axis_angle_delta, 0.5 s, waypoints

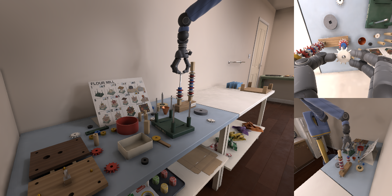R 148 -942 299, 0 0 -100, 96 29 0, 36, tips 0 -30 159, 15 28 160, -15 28 160. Base. Camera 608 9 376, -19 -95 -25, -98 20 -1

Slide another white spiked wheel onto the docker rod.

position: 0.1 0.0 -1.1; rotation: -0.82 -0.57 0.00 9.8; gripper: 2.1; thumb: 0.0 0.3 -0.1; index: 0.0 -0.2 0.0; middle: 0.0 -0.2 0.0
base: 0.0 0.0 0.0
